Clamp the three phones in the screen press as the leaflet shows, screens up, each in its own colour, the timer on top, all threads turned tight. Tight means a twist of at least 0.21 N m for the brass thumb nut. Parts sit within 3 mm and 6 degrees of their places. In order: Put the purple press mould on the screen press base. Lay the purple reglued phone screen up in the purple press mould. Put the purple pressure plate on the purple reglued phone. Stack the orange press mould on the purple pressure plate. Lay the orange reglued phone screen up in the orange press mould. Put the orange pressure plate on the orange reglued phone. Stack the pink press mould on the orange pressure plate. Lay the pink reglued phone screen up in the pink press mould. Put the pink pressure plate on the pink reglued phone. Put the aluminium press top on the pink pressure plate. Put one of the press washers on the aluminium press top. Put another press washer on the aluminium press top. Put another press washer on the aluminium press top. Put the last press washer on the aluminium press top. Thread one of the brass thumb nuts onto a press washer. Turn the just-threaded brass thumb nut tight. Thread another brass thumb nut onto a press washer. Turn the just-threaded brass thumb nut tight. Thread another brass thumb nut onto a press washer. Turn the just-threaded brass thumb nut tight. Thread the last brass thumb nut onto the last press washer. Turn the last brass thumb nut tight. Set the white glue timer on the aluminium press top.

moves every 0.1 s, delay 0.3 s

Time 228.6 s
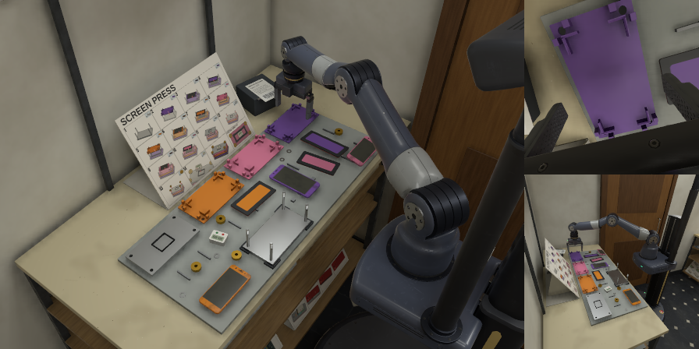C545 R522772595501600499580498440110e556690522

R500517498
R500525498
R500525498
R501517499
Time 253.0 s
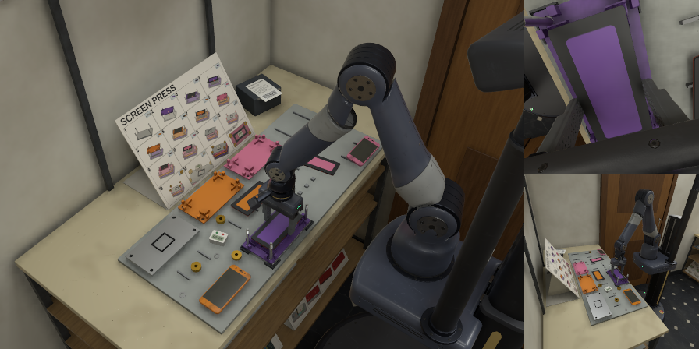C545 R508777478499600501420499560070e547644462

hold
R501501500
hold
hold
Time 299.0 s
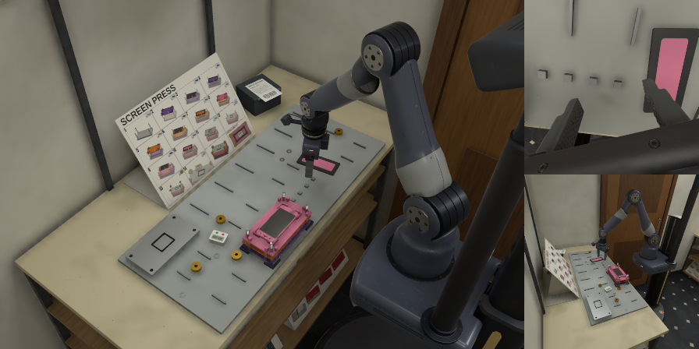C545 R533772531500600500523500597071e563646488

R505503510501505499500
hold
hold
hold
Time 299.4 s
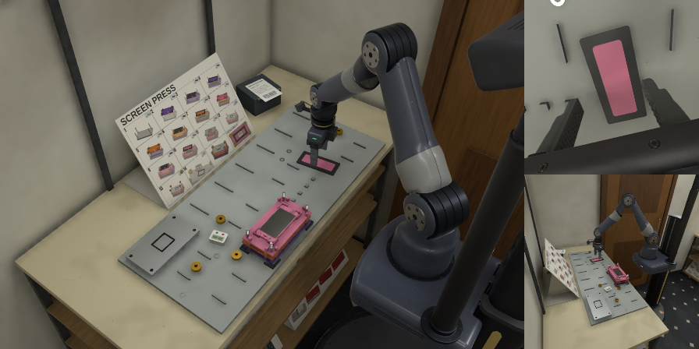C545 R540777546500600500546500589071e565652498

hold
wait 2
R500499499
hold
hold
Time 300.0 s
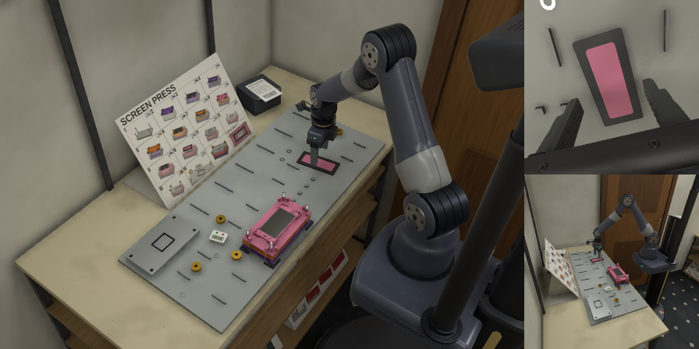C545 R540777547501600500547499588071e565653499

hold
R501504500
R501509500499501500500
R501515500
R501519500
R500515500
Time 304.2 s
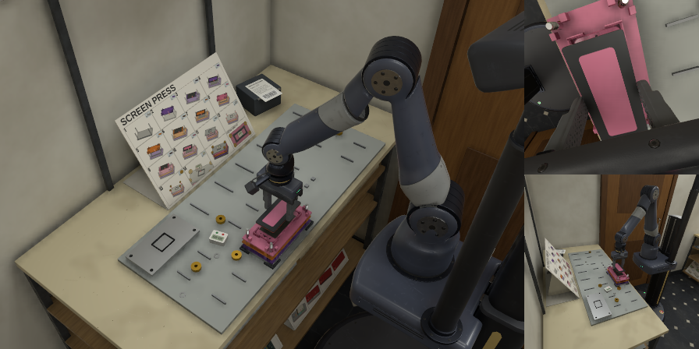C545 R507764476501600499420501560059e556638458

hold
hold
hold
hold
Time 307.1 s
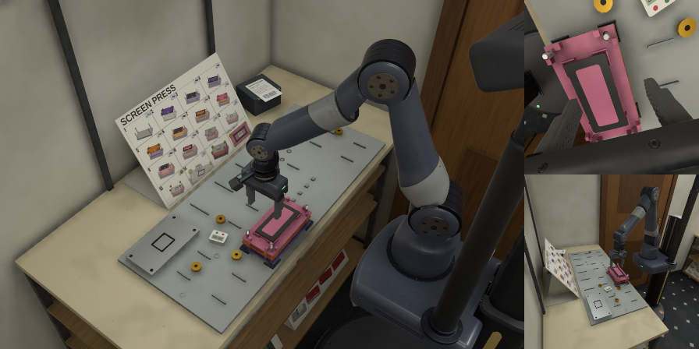C545 R495757475501600500420501560078e553640457

R448511495
R448511494
R449511494
R448511494
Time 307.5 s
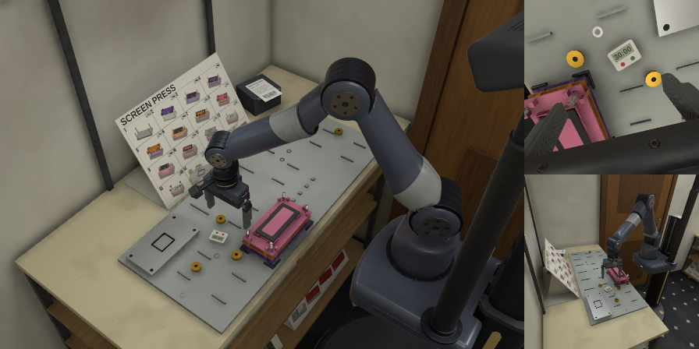C545 R472762472502600500420501560110e536650457

R449511495
R450513495
R460513496
R475512498
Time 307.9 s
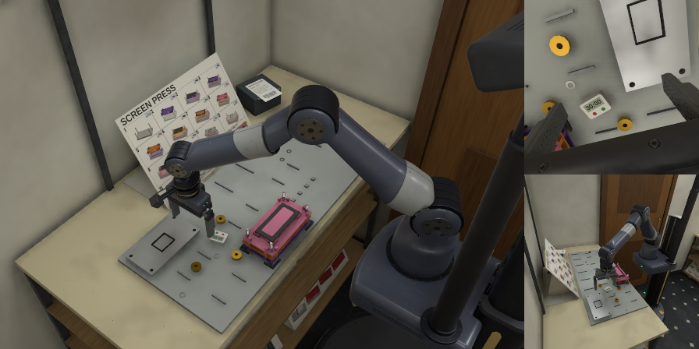C545 R449767470502600500420502560110e521666457

R488508499
R496504499
R500500500
hold
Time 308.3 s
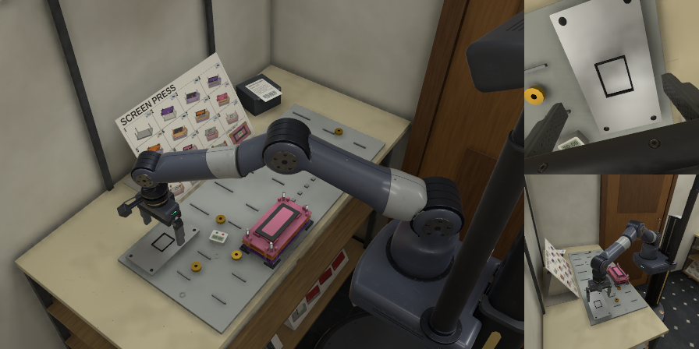C545 R431773468502600500420502560110e510686457

hold
hold
hold
R502498500
hold
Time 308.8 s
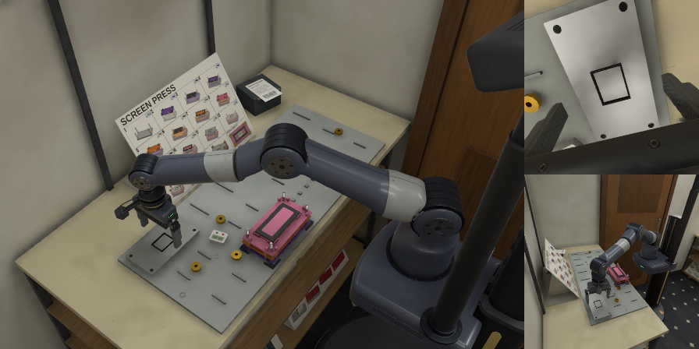C545 R430774468501600500420501560110e509688457

hold
hold
R501505500
R501511500
R501519500
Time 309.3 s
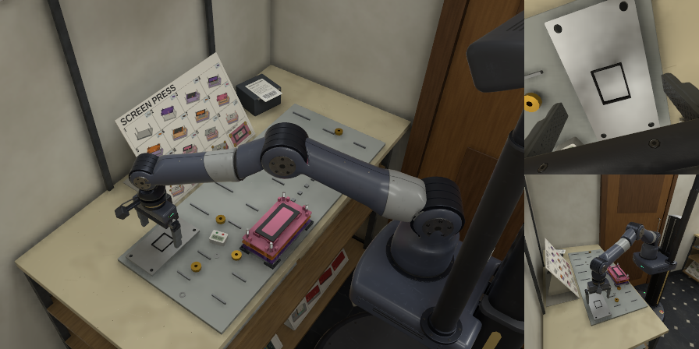C545 R430774468501600500420501560110e509687457

R502523500
R502519500
R501511500
R501504500
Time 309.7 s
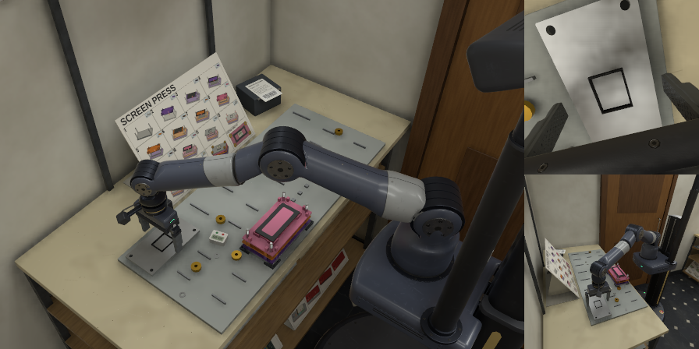C545 R430780468501600500420501560110e508690457

hold
hold
R501499501500500500481
hold
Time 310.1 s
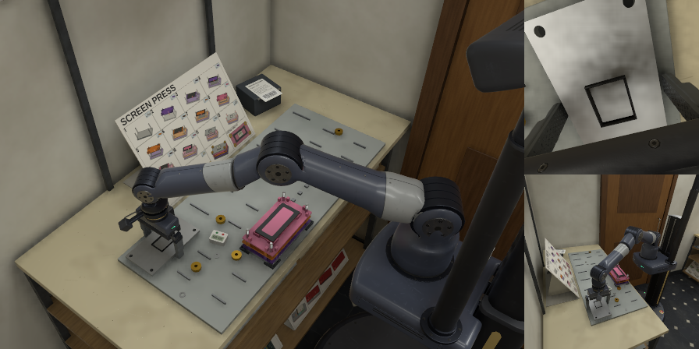C545 R430785468501600500420501560110e507693457

hold
hold
hold
hold
hold
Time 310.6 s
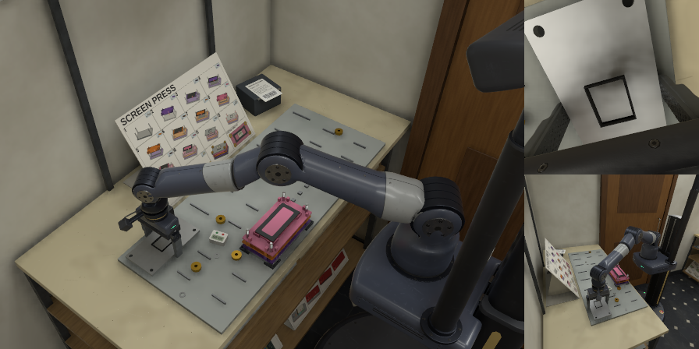C545 R430785468501600500420501560100e507693457

hold
R502491500
R505482500
R515471502
R528466504
R539468505
R547476505
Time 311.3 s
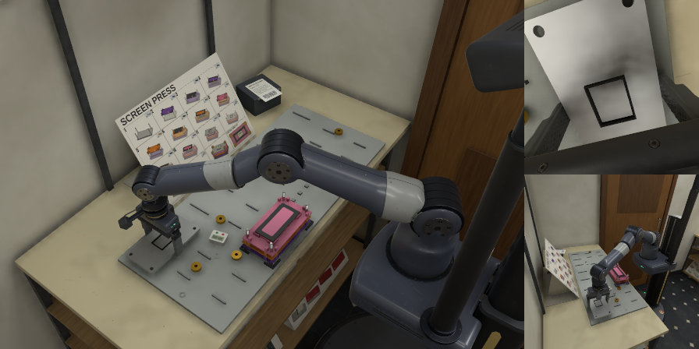C545 R431782468501600500420501560100e508691457

R550482505
R550483506
R550484506
R550484506
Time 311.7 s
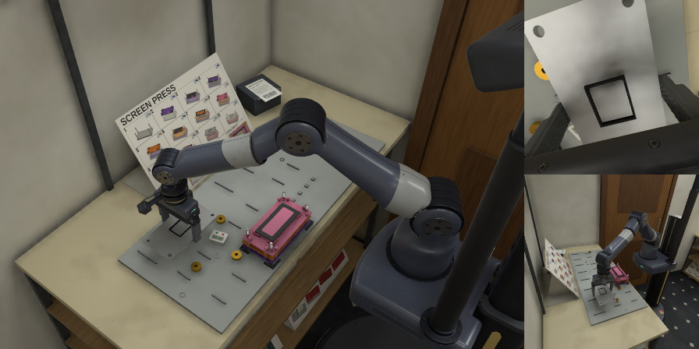C545 R446770470501600500420501560100e519669457

R550484505
R550483505
R550483506
R551484506
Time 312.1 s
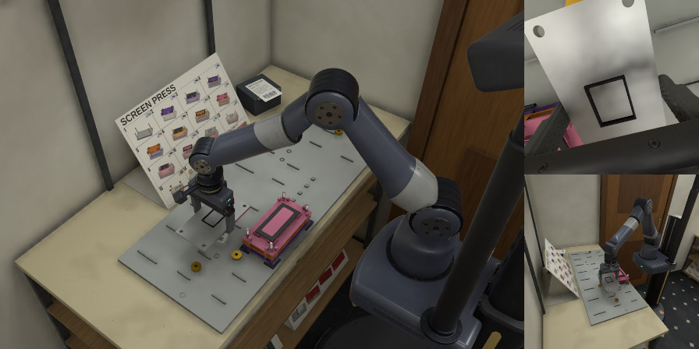C545 R468764472501600500420501560100e533653458

R550488506
R548494505
R538505504
R526516503
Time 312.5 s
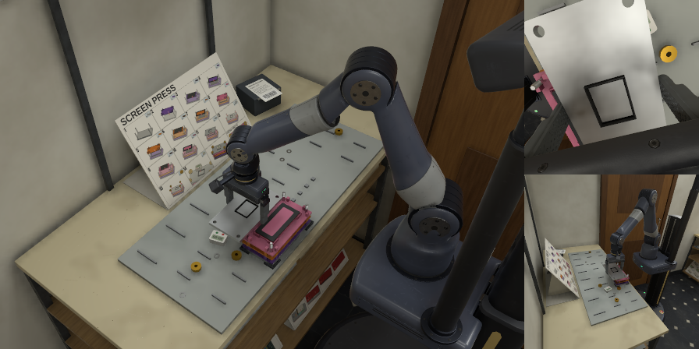C545 R489757474501600500420501560100e550641457

R513519502
R505515501
R501508500
hold
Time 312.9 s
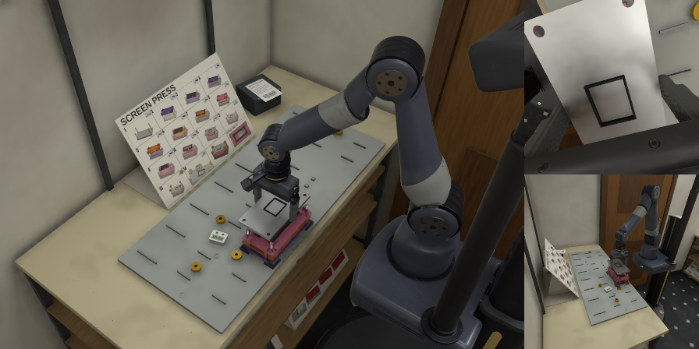C545 R506760476501600500420501560100e558637457

hold
hold
R501501501
R501504501
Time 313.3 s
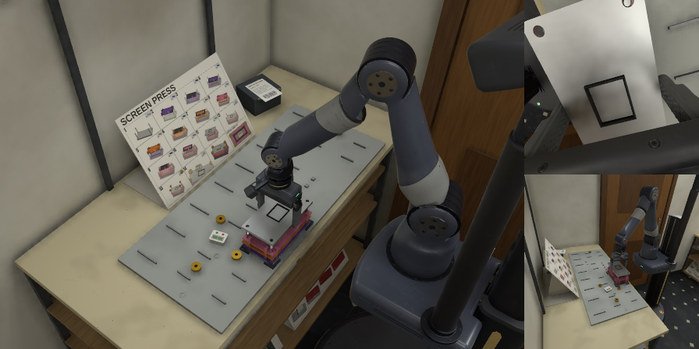C545 R507764476501600500420501560100e555639458

R501508500
R501510500
R501510500
R502509500
R501505500
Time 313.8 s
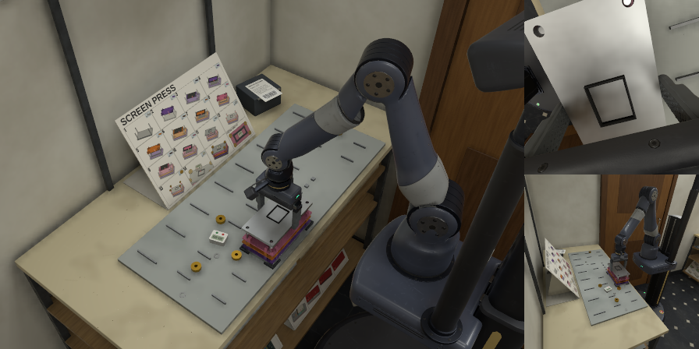C545 R507767476501600500420501560100e554640459

hold
hold
R501501500500500500510
R501501500500500500508
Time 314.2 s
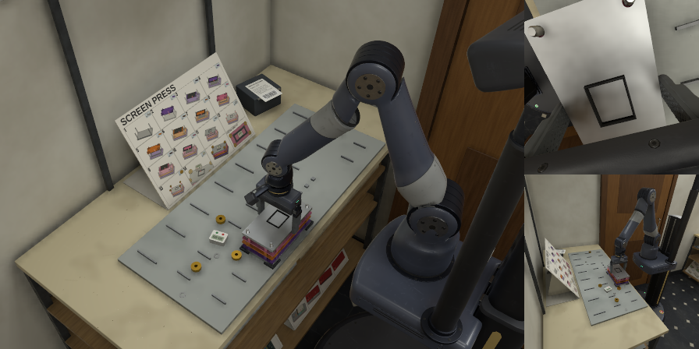C545 R507771476501600500420501560100e551641460

hold
hold
R501496500
R501489500
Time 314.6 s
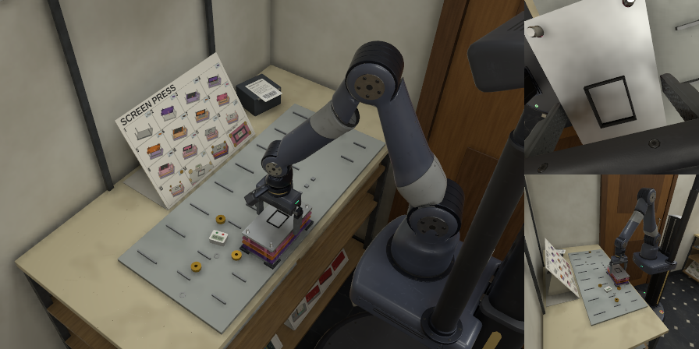C545 R507771476501600500420501560108e550641460

R499479499
R495469498
R484472494500500500460
R470485488500500500460
R460498484500500500460
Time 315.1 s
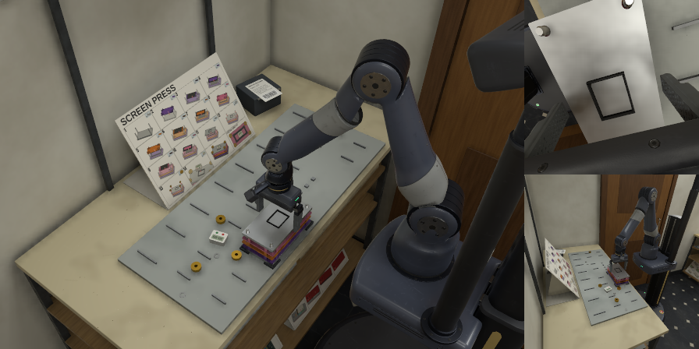C545 R507766476501600500420501560108e554639459

R456504483500500501460
R456506482499500501460
R456506482499500501460
R458509483500500500460
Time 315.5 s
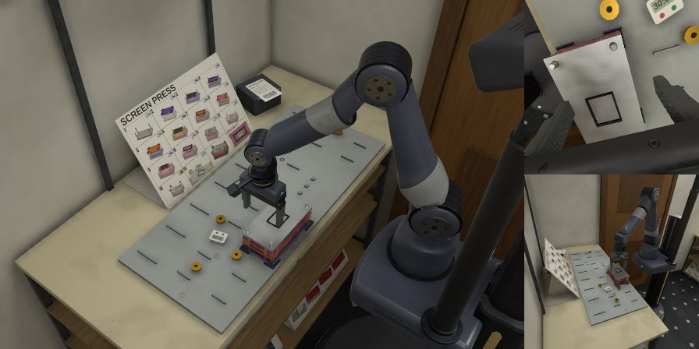C545 R495759471501600500420501560088e552640456

R460514484500500500463
R469523487
R485534494
R496536498
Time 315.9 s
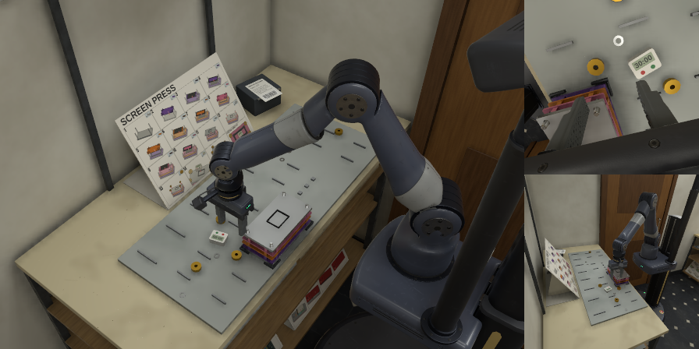C545 R475763463501600500420501560052e538648453

R501526500
R502514500
R501504501
R501500501500500501500
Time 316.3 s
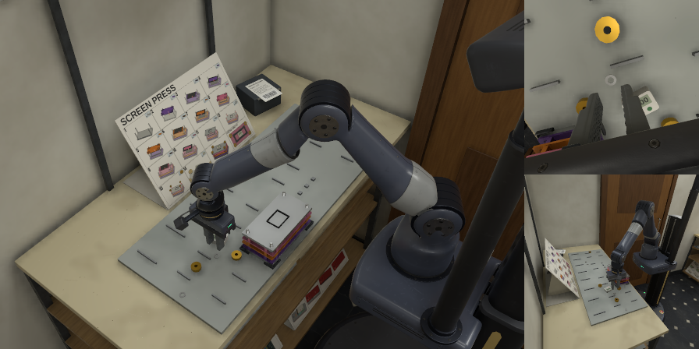C545 R466776460502600500420502560024e527658452

hold
hold
R501507499
R501514498
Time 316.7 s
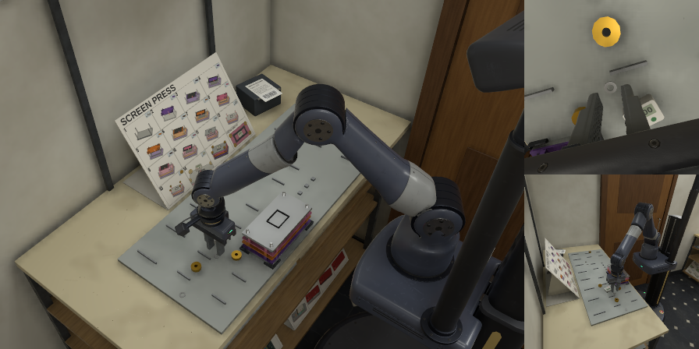C545 R466780460501600500420501560024e525660453

R501515499
R501512500
R501507500
hold
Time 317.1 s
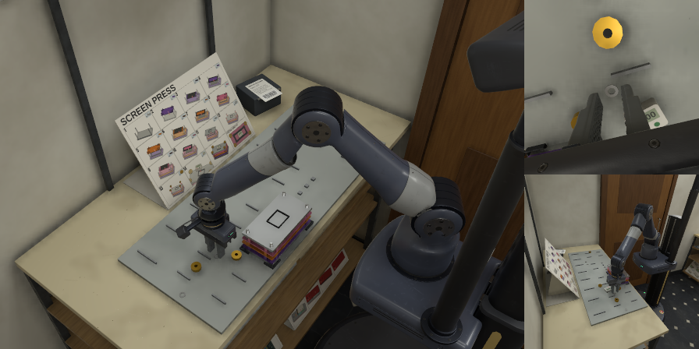C545 R466783459501600500420501560024e524662453

R501502500500500500489
hold
hold
hold
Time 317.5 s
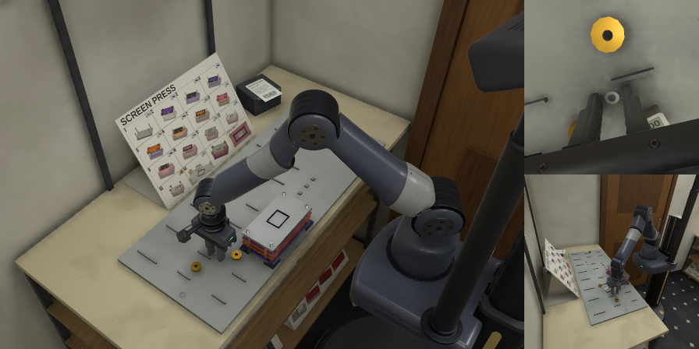C545 R466786459501600500420501560024e522664453

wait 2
R502496500
R503489501
R509477502
R517468503
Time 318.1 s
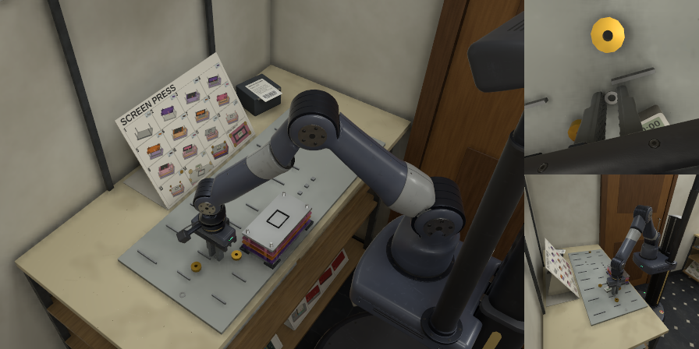C545 R466786459501600500420501560016e522664453

R525465504
R529466505
R530468506
R527474505
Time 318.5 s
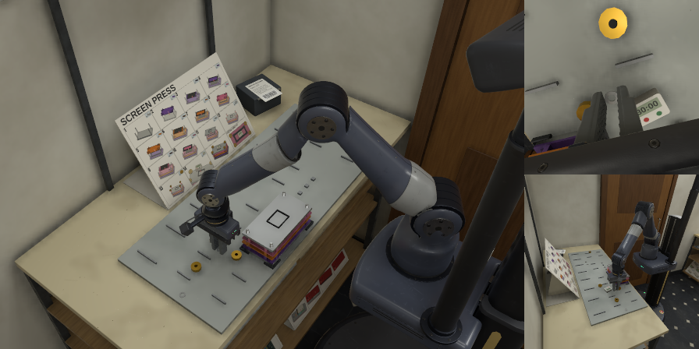C545 R470777460501600500420501560016e528657453

R521484504
R513494502
R507499501
hold
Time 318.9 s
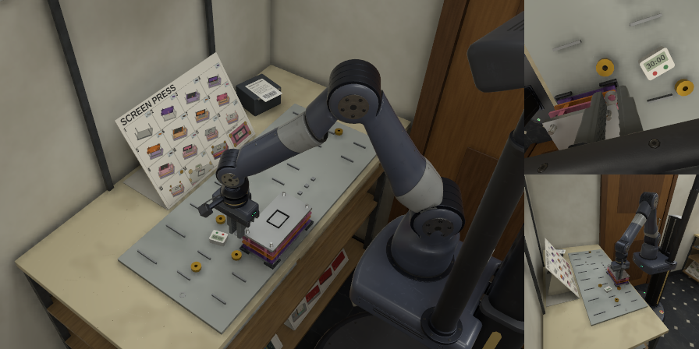C545 R482764462500600500420500560016e542646453

hold
hold
hold
hold
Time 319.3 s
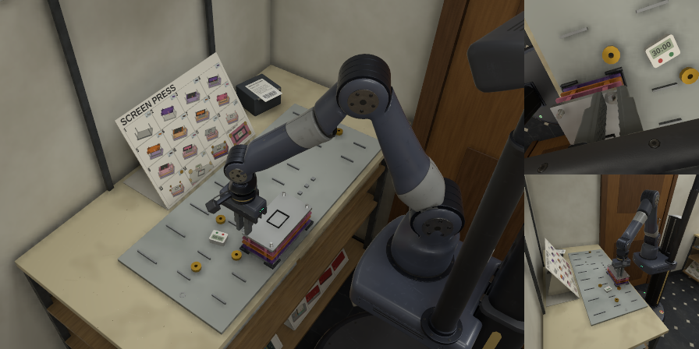C545 R485762462501600500420501560016e544644453

hold
R500500500
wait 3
R503501504
R505502506
R506502507
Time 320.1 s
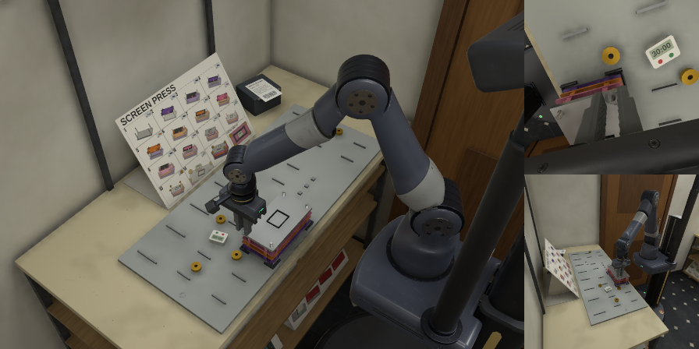C545 R485763462501600500420501560016e544644453

R506501506
R504501504
hold
R501503500
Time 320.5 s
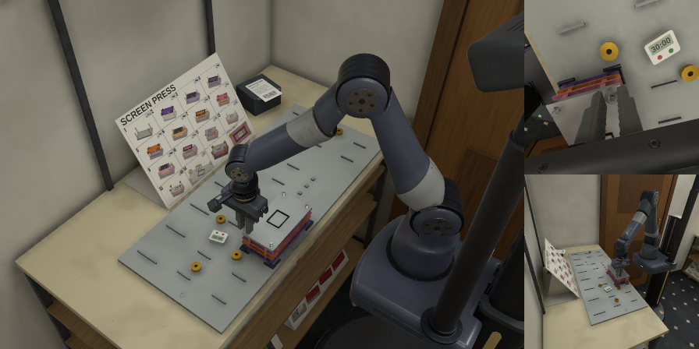C545 R486764464501600500420501560016e544644454

R501506500
R501509500
R501509501
R501506501
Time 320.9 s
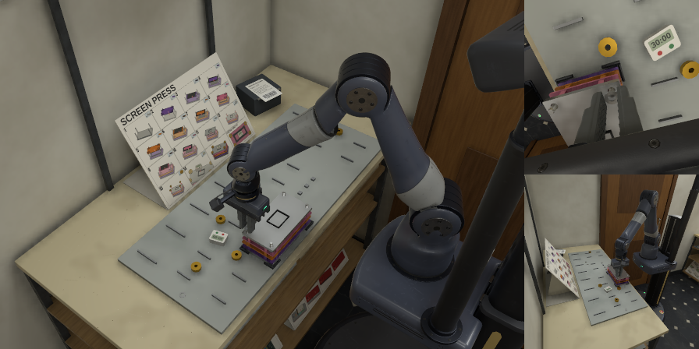C545 R487764465501600500420501560016e544644454

hold
hold
R501499500500500500509
hold
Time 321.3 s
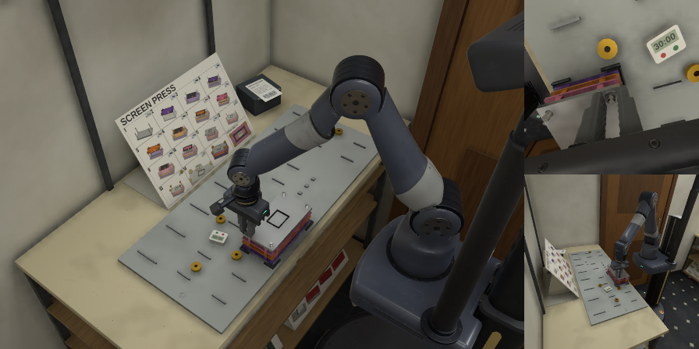C545 R487768465501600500420501560016e542646455

hold
hold
R501498500
R500493499
